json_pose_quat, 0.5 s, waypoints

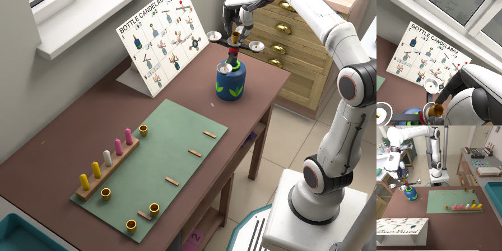R 472 -343 1059, 1 1 -100, 91 -42 0, 13, tips 22 42 177, 22 91 178, 9 63 99, -14 59 88, -30 58 79. Camera 187 834 1934, 24 -62 -75, -93 -37 1
{"arm": {"position": [0.472, -0.343, 1.059], "rotation": [0.000, -0.844, -0.536, -0.004], "gripper": 0.013, "thumb": [0.022, 0.042, 0.177], "index": [0.022, 0.091, 0.178], "middle": [0.009, 0.063, 0.099], "ring": [-0.014, 0.059, 0.088], "little": [-0.030, 0.058, 0.079]}}

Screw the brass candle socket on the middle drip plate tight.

{"arm": {"position": [0.472, -0.342, 1.059], "rotation": [0.001, -0.844, -0.536, -0.004], "gripper": 0.003, "thumb": [0.002, 0.051, 0.177], "index": [0.042, 0.084, 0.178]}}
